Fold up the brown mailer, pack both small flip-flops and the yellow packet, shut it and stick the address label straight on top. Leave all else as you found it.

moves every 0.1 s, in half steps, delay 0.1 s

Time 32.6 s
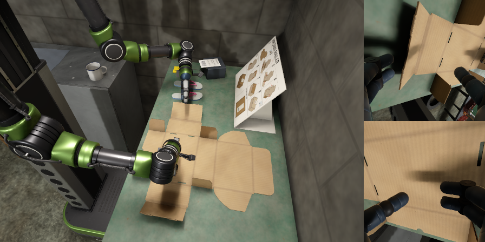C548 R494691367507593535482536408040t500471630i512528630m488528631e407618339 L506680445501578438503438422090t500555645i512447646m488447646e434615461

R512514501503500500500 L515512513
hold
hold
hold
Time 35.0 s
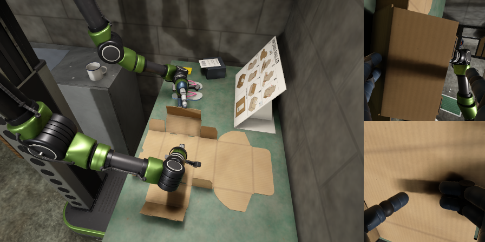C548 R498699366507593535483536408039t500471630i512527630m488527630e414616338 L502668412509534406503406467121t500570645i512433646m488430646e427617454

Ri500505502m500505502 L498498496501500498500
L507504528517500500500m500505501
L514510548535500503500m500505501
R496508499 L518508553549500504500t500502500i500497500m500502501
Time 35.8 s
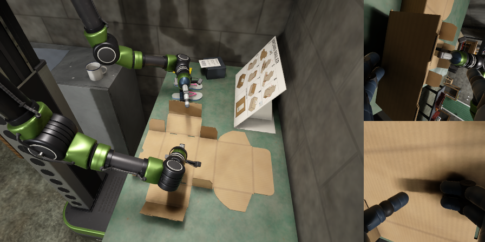C548 R498698366507593536483536408042t500471630i512530632m488530632e412617338 L505667420505566425505425434125t500572645i512429646m488432648e420619452

R500406493i500498499m500498499 L487420463588526498500m500494499
R505402486500500500500t500501500i500498498m500498498 L478428439590526496500
R523412469492500504500i500497498m500497498 L462444420592512503500
R538428451484500508500i500497499m500497499 L449462408597494507500
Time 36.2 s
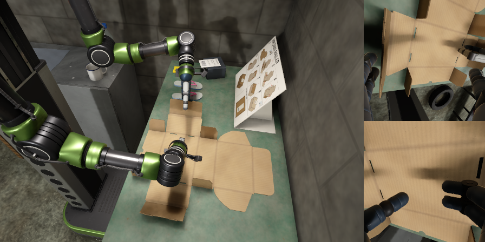C548 R498683364507593536483537409041t500471630i512530631m488530631e409617338 L503655415497595468493468405126t500575645i512426646m488426646e420619449

R551450434480500510500t500503498 L432500397597480507500
R558470421480500510500t500501500i500498500m500498500 L418538392592476503500
R560486415483500510500t500503499i500498499m500498499 L410578396587476500500
R560498415483498510500t500500501i500499500m500499500 L413604409580480497500
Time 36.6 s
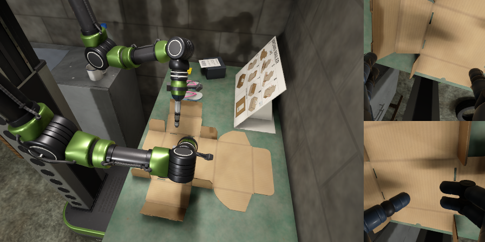C548 R507675353502596526481526405037t500473629i512527631m488527630e420614335 L492657399492597523503523403126t500575645i512426646m488426646e421618442

R564512420483498510500 L429626428568484495500
R564522430482498507500 L446634448554488495500
R546518454486500505500 L469600472532494497500
R524508478 L483554490515498496500
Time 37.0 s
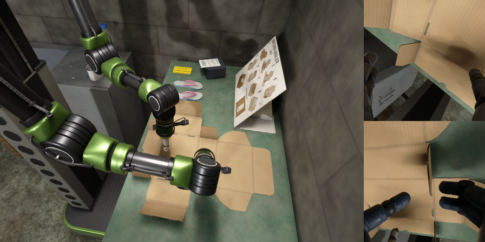C548 R518678340496598517481516403036t500473630i512526630m488526630e435607331 L480677387490581558512559420126t500575645i512426646m488426646e425616431

hold
R499498502 L495504504
hold
hold
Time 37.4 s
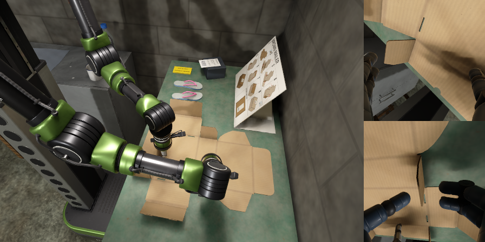C548 R520678338496599515481514403036t500473630i512526630m488526630e436606331 L479681387490578561513562423126t500575645i512426646m488426646e425616431

hold
hold
R499498502
R498496503
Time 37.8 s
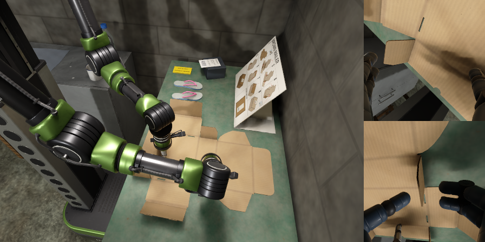C548 R520679338496599515481514403036t500473630i512526630m488526630e436606331 L479681387490579561513562422126t500575645i512426646m488426646e425616431

hold
hold
hold
hold
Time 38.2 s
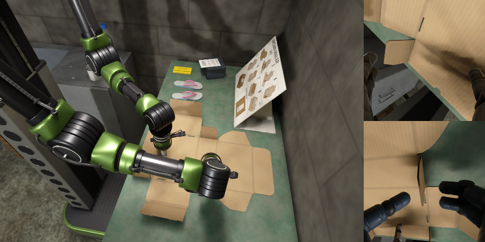C548 R520678338496599515481514403036t500473630i512526630m488526630e436606331 L479681387490579561513562422126t500575645i512426646m488426646e425616431

R499528504t500502499i500499500m500499500 L499516502
R500554507t500504498i500498499m500498499 L500532503
R497568510t500505500i500495500m500495500 L499540504
R498560509 L500536503
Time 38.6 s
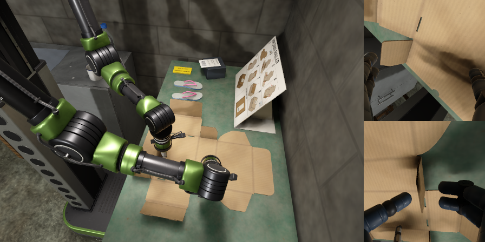C548 R520685339496599515481514403031t500477629i512524630m488524630e439605330 L479685387490579561513562423126t500575645i512426646m488426646e426616430

R500538507t500504501i500496501m500496501 L499524502
Rt500505500i500495500m500495500
Rt500505500i500495500m500495500 Lt500505498
Rt500505500i500495500m500495500 Lt500507498
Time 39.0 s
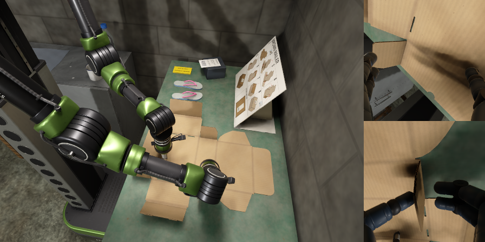C548 R520690340496599515481514403019t500482629i512519630m488519630e441603330 L480687386491580559513559421126t500570647i512426646m488426646e426616431

Rt500505500i500495500m500495500
Rt500505500i500495500m500495500 Lt500509497
Rt500505500i500495500m500495500 Lt500510496
Rt500505500i500495500m500495500 Lt500511495
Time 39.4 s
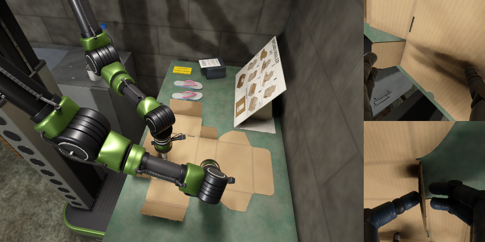C548 R520690340496599515481514403008t500488629i512513631m488513631e441603330 L480687386491581558513559420126t500570648i512426646m488426646e426616431

Rt500505500i500495500m500495500 Lt500512495
Rt500505500i500495500m500495500 Lt500513494
Rt500502500i500495500m500495500 Lt500513494
Rt500501499i500499499m500499499 Lt500514494
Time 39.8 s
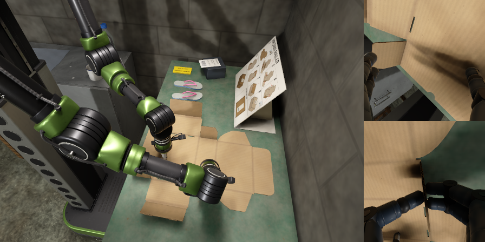C548 R520690340496599515481514403000t500492630i512508631m488509631e441603330 L480687386491581558513559420126t500571647i512426646m488426646e426616431

Rt500503497i500498498m500498498
Rt500506495i500497497m500497497 Lt500515493
Lt500516492
R497498500t500505497m500496498
R492492501 Lt500517491
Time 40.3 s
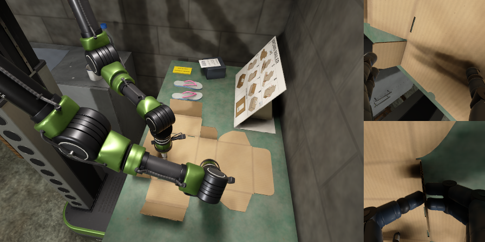C548 R520690340496599515481514403000t500492629i512508630m488508630e441603330 L480687387491581558513559420126t500572647i512426646m488426646e425616431

R483486503500500497500 Lt500517491
R474482505498500486500 Lt500518491
R462480507495500474500 Lt500518491
R451480509491500451500
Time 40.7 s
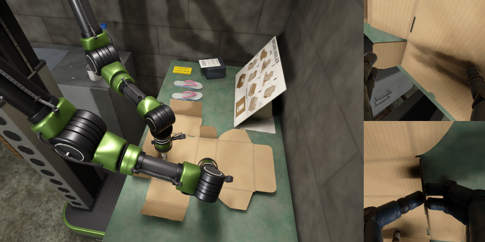C548 R518689341500599514481514403000t500492629i512508630m488509631e432609332 L480687387491581558513559420126t500572647i512426646m488426646e425616431

R444482511487500433500 Lt500519489
R436488513487500421500
R433496513484500414500 Lt500520489
R433504513484500411500
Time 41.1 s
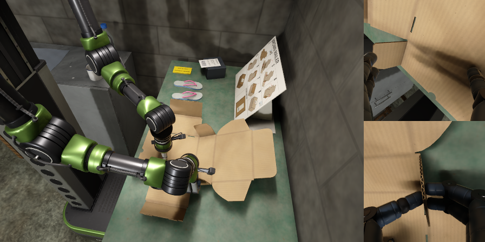C548 R510686342537593508487513402000t500492629i512508630m488509631e401618338 L480687387491581558513559420126t500573646i512426646m488426646e425616431

R436512510482500413500
R440522508486502435500
R445528504491502458500 Lt500520489
R452530504494502478500
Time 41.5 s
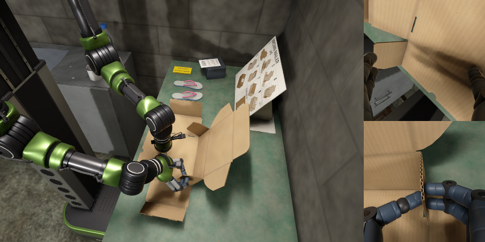C548 R502687344573568501492510401000t500492629i512508630m488509631e380619343 L479687387491581559513559420126t500574646i512426646m488426646e426616431

R459532505
R472530504499500494500i500498500m500495496
R486524502 Lt500520489
R501504498502500501500
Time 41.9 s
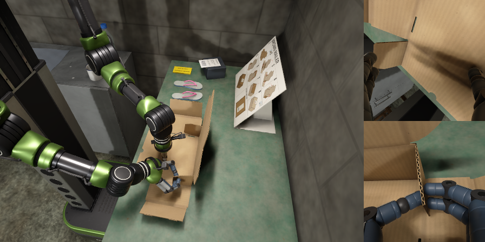C548 R496691345578562499492509401000t500492629i512507629m488509631e377618343 L479687387491581559513559420126t500574646i512426646m488426646e426616431

R514484495502500504500
R529472491501500508500 Lt500520489
R540468490502500514500
R546472492506500532500
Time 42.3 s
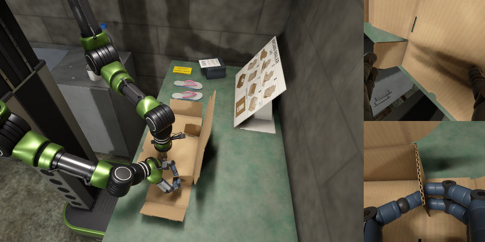C548 R499689344577564500492509401000t500492629i512508631m488509630e379619343 L479687387491581559513559420126t500574646i512426646m488426646e425616431

R546478492510500550500 Lt500521488
R542486491511500553500
R533492489509500549500t500504498i500498499m500497499
R520496493506502532500t500501500i500499500m500499500
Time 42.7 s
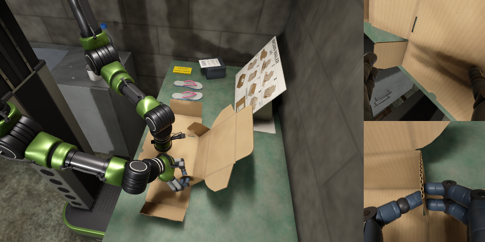C548 R505686343558581504490512401000t500492629i512508631m488508629e392619340 L479687387491581559513559421126t500575646i512426646m488426646e425616431

Rt500499500i500501500m500501500
Rt500498500i500502500m500502500
R501500498t500497500i500504500m500503500
Rt500496500i500505500m500504500 Lt500520489
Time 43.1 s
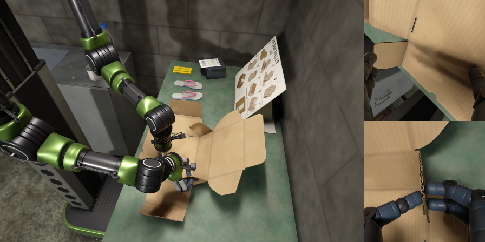C548 R507685343549587505488512401003t500490629i512510631m488510629e395619339 L479687387491581559513559420126t500575646i512426646m488426646e425616431

Rt500490500i500509500m500509501
Rm500507501
hold
hold
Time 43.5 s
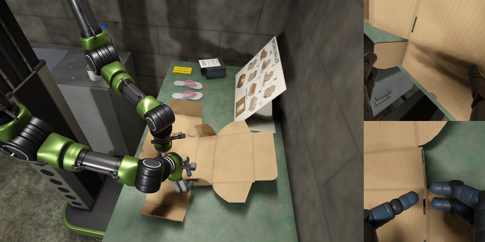C548 R507685343550587505488512402020t500481630i512518631m488518630e395619339 L479686387491581559513559420126t500574646i512426646m488426646e425616431

R501498498t500496500i500504499m500504500 Lt500521488
R501476496
R499452494t500496500i500503500m500504500
R500432493t500496500i500504500m500504500
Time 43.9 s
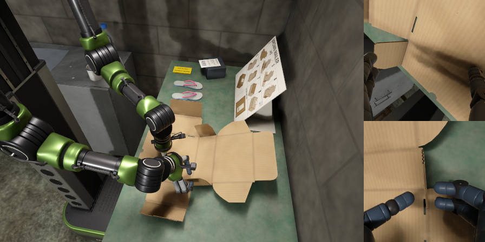C548 R507683343550587505488512401027t500477630i512522630m488521630e395619340 L479686387491581558513559420126t500575646i512426646m488426646e425616431

R493426490499500502500 Lt500521487
R454440478497500508500
R408462467494502511500m500501500
R369488475493504510500
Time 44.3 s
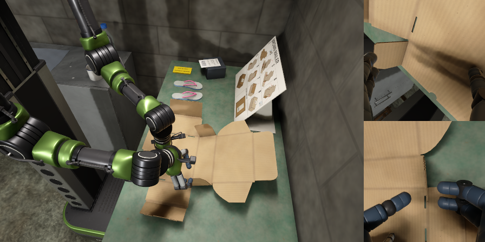C548 R503672340548588504488511401034t500474630i512525631m488525631e389619341 L479687387491581558513559420126t500574646i512426646m488426646e425616431

R351506497492504504500t500499500i500501500m500501500
R346520520490504493500 Lt500522487
R348526542491504486500
R355532562491504476500
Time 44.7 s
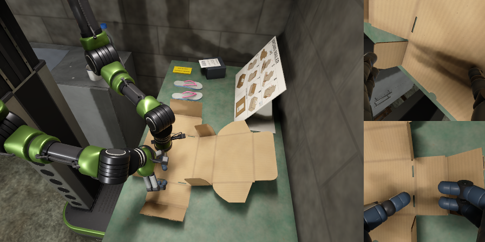C548 R478673340548588499485506401035t500473630i512526631m488525631e364615348 L479687387491581559513559421126t500575645i512426646m488426646e425616431

R371532571491502471500
R409526552494502478500
R452514524
hold
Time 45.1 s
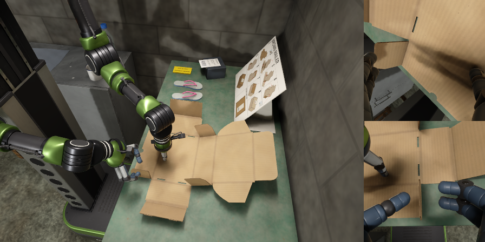C548 R459677350559580494485504401036t500473630i512526631m488526631e342606347 L479686387491581559513559421126t500578644i512426646m488426646e426616431

R500504500501500498500 Lt500518489
R503502500
Lt500518490
Lt500518490
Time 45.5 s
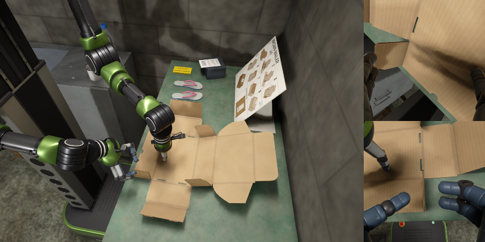C548 R458677351560580494484504401036t500473630i512526631m488526631e341605347 L479687387491581558513559420126t500577644i512426646m488426646e425616431

R502516497t500502499i500499499m500499499 Lt500517490
R504546495t500504498i500497499m500497499 Lt500517490
R505564496t500505500i500495500m500495500 Lt500516490
R504568501t500504501
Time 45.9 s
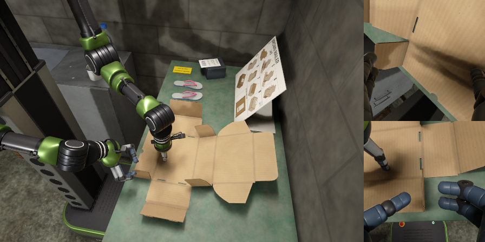C548 R458681350560580494484504401031t500476628i512524630m488524630e343607347 L479686387491581558513559420126t500577645i512426646m488426646e425616431

R503552502t500504501i500496501m500496501 Lt500516491
R502530504t500505500i500495500m500495500
Rt500505500i500495500m500495500
Rt500505500i500495500m500495500 Lt500516491
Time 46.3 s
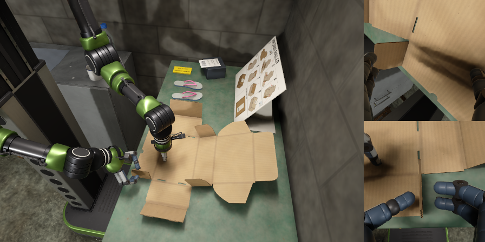C548 R458689351560580494484504401020t500481629i512518630m488518630e345608346 L479686387491581558513559420126t500576645i512426646m488426646e425616431

Rt500505500i500495500m500495500 Lt500515491
Rt500505500i500495500m500495500
Rt500505500i500495500m500495500
Rt500505500i500495500m500495500 Lt500515492
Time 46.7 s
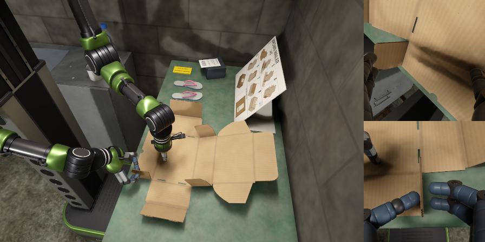C548 R458689351560580494484504401008t500487629i512513631m488513631e345608346 L479687387491581558513559420126t500576645i512426646m488426646e425616431

Rt500505500i500495500m500495500
Rt500505500i500495500m500495500
R507498498t500499500i500500499m500495500 Lt500514492
R514492495502498501500t500502498i500498498m500500499
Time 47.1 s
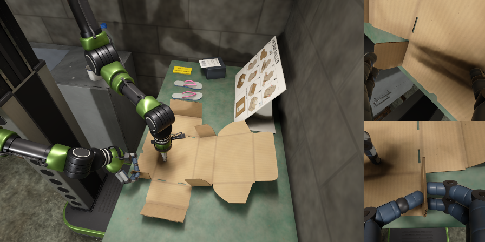C548 R458689351560580494484504401000t500491630i512509631m488507631e345608346 L479687387491581558513559420126t500576645i512426646m488426646e425616431

R526486495507496508500t500504496i500497497m500499498 Lt500514493
R536480492510496517500t500506496i500496498m500498498 Lt500514493
R546480492515494533500
R553482489518496553500i500496498 Lt500512493
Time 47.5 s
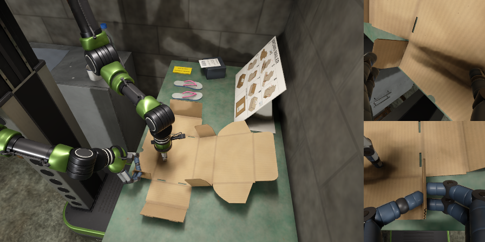C548 R462687350556583498486507401000t500492629i512509630m488507630e351611348 L480686387491581558513559420126t500577645i512426646m488426646e426616431

R558486488522496568500
R562492484523498579500 Lt500509495
R565500483525498583500
R565510483528500587500 Lt500508496
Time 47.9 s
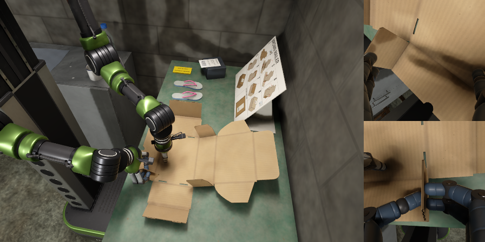C548 R469685349521597511484514402000t500492628i512508630m488508630e377618343 L480686387492581558514558420126t500579644i512426646m488426646e426616431

R561518485523500574500 Lt500507496
R555524486516500552500 Lt500506497
R547528490510500530500 Lt500506497
R538532493505500516500 Lt500506497
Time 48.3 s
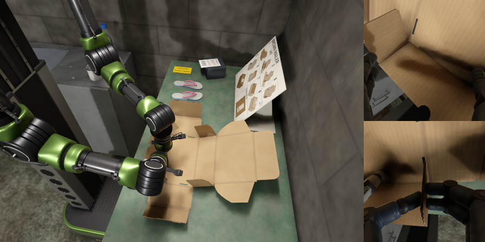C548 R478688347484596522478518404000t500492628i512510630m488508630e404618337 L480687386491581557514558420126t500578644i512426646m488426646e425616431

R528530496 L491516508506494502500t500506497
R516528499 L487518511502482501500
R506522499 L482522514494476501500t500505497
Rt500504499i500494496m500496498 L483524517488478499500
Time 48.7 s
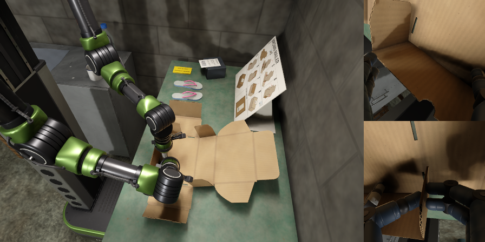C548 R483692346479595524477518405000t500492628i512510631m488508630e411617335 L479687386489583555518556419126t500577645i512426646m488426646e424617433

R496510502 L487526521484488495500t500504498
L493528522482500494500
L499526522484510495500t500502499
L501524518488514496500
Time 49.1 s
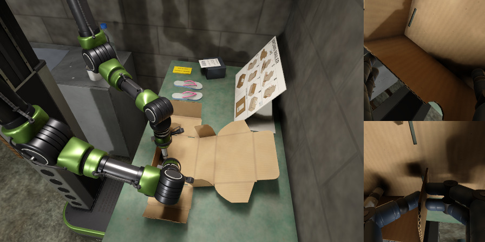C548 R483692346479595523477518404000t500491629i512509630m488507629e411617335 L478690389489590542524543413126t500579644i512426646m488426646e418618441

Rt500502499i500497499m500499500 L502518514494512498500t500499500
Rt500500499i500500501m500499500 Lt500498501i500501501
Rt500498500i500502500m500502500 L500512507502504501500t500497502i500503502
Rt500497500i500503500m500503500 Lt500496502
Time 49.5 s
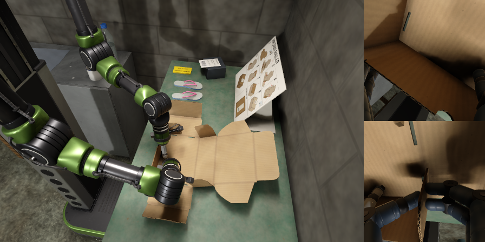C548 R483693346479595524477519405001t500490629i512510631m488507629e411617335 L478691390493593536520537409126t500580643i512423645m488426646e416619443

Rt500496500i500504500m500505500 Lt500495502i500505502
Rt500492500i500508500m500508500 Lt500495503i500506503
Rt500492500m500508501 Lt500494503i500507503
Rm500506501 Lt500493503i500507503
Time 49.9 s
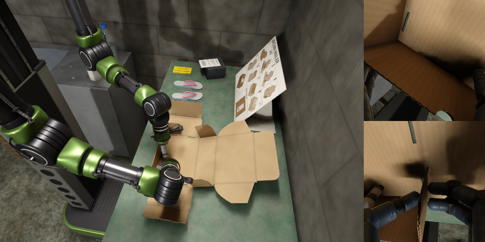C548 R483693346479595524477519405014t500484629i512516631m488514629e411617335 L479691390493593535520536409126t500579644i512422645m488426646e416619443

Rt500497501 Lt500492503i500508503
Rm500502501 Li500509503
R500486500t500497501i500503500m500504501 Lt500491504
R498462499t500497500 Lt500491504i500509503
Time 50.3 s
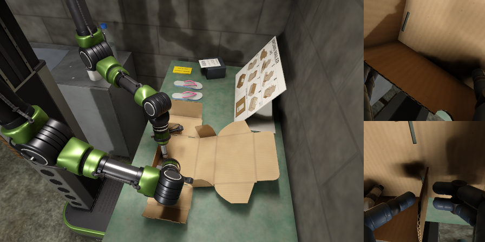C548 R483693346479595524477519405022t500480630i512519631m488518630e411617336 L479691390493593535520536409126t500579644i512424645m488426646e416619443

R498440496t500495500i500506500m500506500 Lt500490505i500509504
R498426496i500504500 Lt500489505
R507424488505516506500t500493500i500507500m500507500
R521430471515544516500t500492500i500507500m500508500 Lt500489504
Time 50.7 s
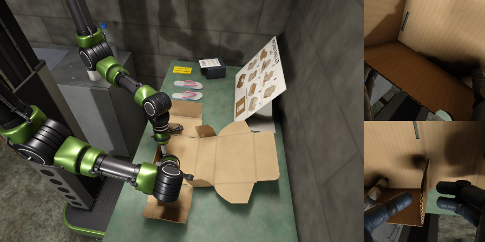C548 R483683346479595524476519405033t500475630i512524631m488524631e408617336 L479691390494593535520536409126t500577645i512424646m488426646e416619443

R545444459525570526500i500507500 Lt500489504i500510504
R569454454532584534500t500490508i500510508m500510508
R590466459535588541500t500494506i500506506m500506506
R604476467536588546500t500489513i500508512m500508512
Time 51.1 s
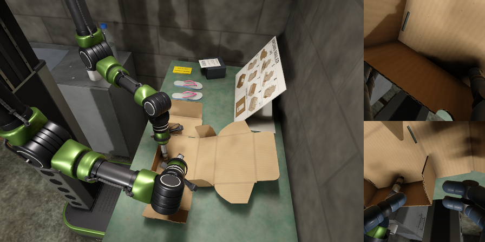C548 R491674340479587545439525424054t500464634i512535635m488535635e414615331 L479691390494594535520535409126t500574646i512425646m488426646e416619443

R608492478535584551500t500494508i500506508m500506508
R606508488535582553500t500489507i500509507m500509507
R592528500536578556500t500495503 Lt500492502
R572550511536572559500t500491502i500510502m500510502
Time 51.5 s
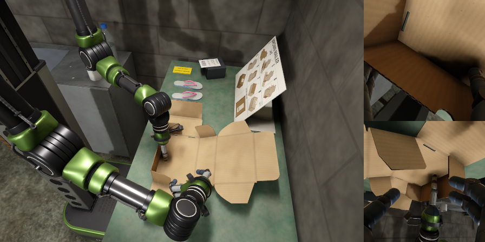C548 R509672337483568571406512467075t500453644i512545645m488545645e428609324 L479691390494594535520535409126t500574646i512425646m488426646e415619444

R548552516530558550500i500507501m500507501 Lt500493502i500510504
R525536513519536531500t500496500
R510518507
Lt500494503
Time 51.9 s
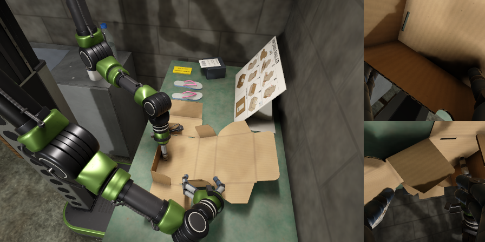C548 R517679339491551585401489497089t500446646i512552647m488552647e436604320 L479691390494593535520535409126t500574646i512426647m488426646e415619444

hold
Lt500494502
R498504503 Lt500495502
R491520506500498500500
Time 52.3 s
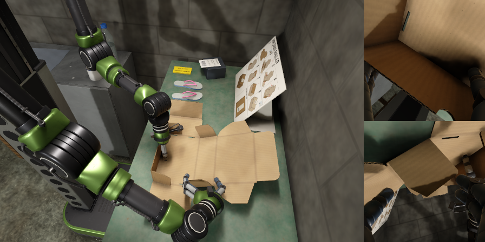C548 R517680339492551585401488498089t500446645i512553647m488553647e436604320 L479691390494593535520535409126t500574646i512427647m488426646e415619444

R480536510500496500500
R469532512 Li500508502
R459516512503498500500 Lt500495502
R453494510512500501500 Li500507502
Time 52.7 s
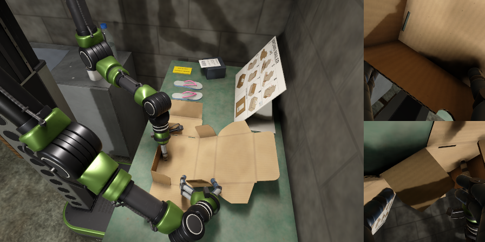C548 R513684340491551586401488496089t500446645i512553647m488553647e435605321 L479691390494594535520535409126t500574646i512428647m488426646e415619444

R450476508519500504500 Lt500496502
R448470509524502508500 Li500505502
R446470512524504511500
R444474516523508512500 Li500504502
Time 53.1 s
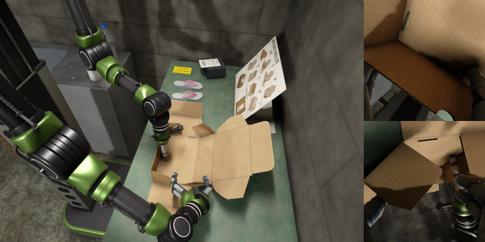C548 R505680342490541591401486496091t500444645i512553647m488553647e427610323 L479691390494594535520535409126t500574646i512428647m488426646e415619444

R441480519523512512500t500502501i500499500m500499500 Lt500497501i500504502
R440488520522516511500t500506501i500496500m500496500 Li500504502
R440496520518520509500t500512500i500492500m500492500
R442504522517522507500t500521499i500486500m500486500
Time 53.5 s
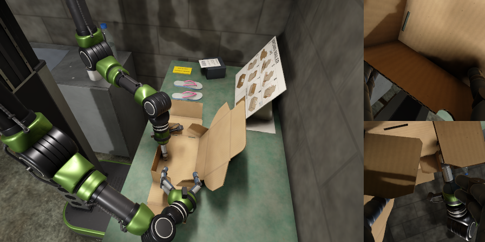C548 R496677344497529596402480502084t500448646i512549647m488549647e414615327 L479691390494594535520535409126t500574646i512426647m488426646e415619444

R446512522515524503500t500499500i500502500m500502500
R466516519511520496500 Lt500498500
R485520517504516488500t500488500
R497520510501510488500t500492500 Li500504502
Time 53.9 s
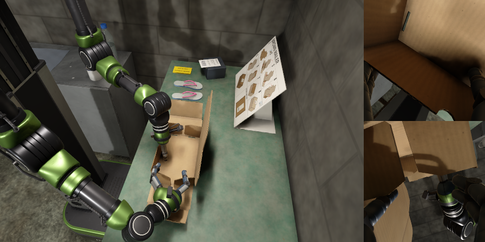C548 R489678347509523597402483513082t500450646i512550647m488550647e404618332 L479691390494593535520535409126t500575645i512427647m488426646e416619443

R502518507t500493499
R502516504t500493499 L496500505
L495486504
L492458504t500498502i500503501
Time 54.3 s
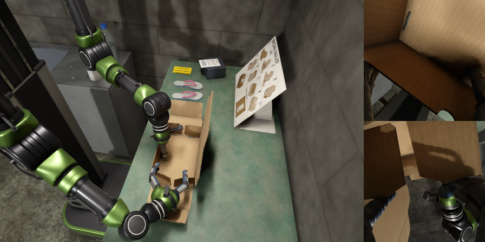C548 R490679348512523597402488515085t500449646i512551647m488551647e403618333 L478691391493593536520537409126t500574645i512428648m488426646e415619444

Rt500493499 L495424504504504498500t500499501i500503500m500501500
L504390511508512476500t500501499i500501499
L515370521510526453500t500501500i500497499
L521372533507554450500t500496501i500501500m500505502
